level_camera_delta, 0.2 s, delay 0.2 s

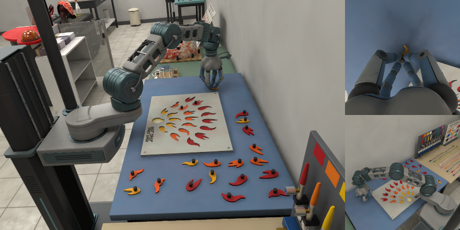R 148 614 1242, -1 100 0, -46 0 -89, 17, tips 0 -18 157, 18 0 157, 0 18 158, -18 0 157. Base. Camera 642, -5 53 85, 100 9 0

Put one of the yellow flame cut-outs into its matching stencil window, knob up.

R500503499500500500483t500508500i493500500m500492500r507500500 B500500500
